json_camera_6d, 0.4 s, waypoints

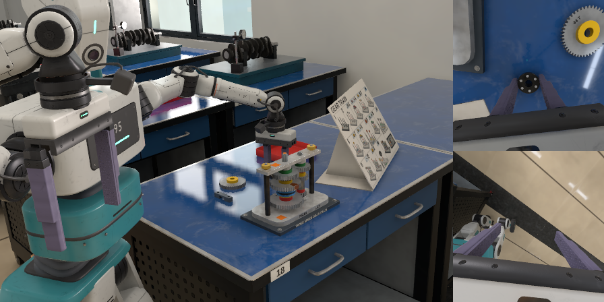R -198 93 753, 6 94 34, -34 34 -88, 128. L 171 85 1812, 6 94 34, -85 -13 51, 49. Base. Camera 731, -6 -94 -34
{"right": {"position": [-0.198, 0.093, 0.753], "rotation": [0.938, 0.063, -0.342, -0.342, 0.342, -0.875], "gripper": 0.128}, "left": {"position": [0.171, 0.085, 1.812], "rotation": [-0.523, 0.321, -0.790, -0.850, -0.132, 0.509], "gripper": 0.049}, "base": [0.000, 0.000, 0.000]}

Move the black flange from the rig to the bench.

{"right": {"position": [-0.198, 0.094, 0.753], "rotation": [0.938, 0.063, -0.342, -0.342, 0.342, -0.875], "gripper": 0.128}, "left": {"position": [0.171, 0.086, 1.811], "rotation": [-0.522, 0.325, -0.788, -0.850, -0.128, 0.511], "gripper": 0.072}, "base": [0.000, 0.000, 0.000]}
